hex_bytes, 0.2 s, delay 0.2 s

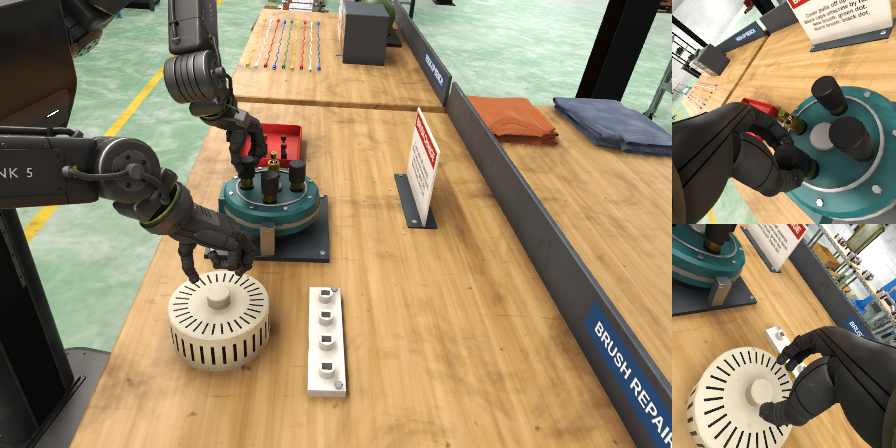R -130 436 515, 0 100 0, 91 0 41, 46, tips 12 10 104, 20 68 105, 6 69 105, -9 33 56, -18 32 50. L -131 419 796, 0 100 0, -47 0 -88, 24, tips 12 -20 104, 20 -57 104, 5 -58 104, -8 -34 54, -18 -33 49. Base. Camera 1435, 4 56 83, 100 -7 0

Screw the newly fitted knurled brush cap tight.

8038048008008008006F68008008008008008008008008008008008008008008008058078057F07FBD4AE5C7FE7F17F97FD8127F98008008008018007F280B7FF7ED800800800
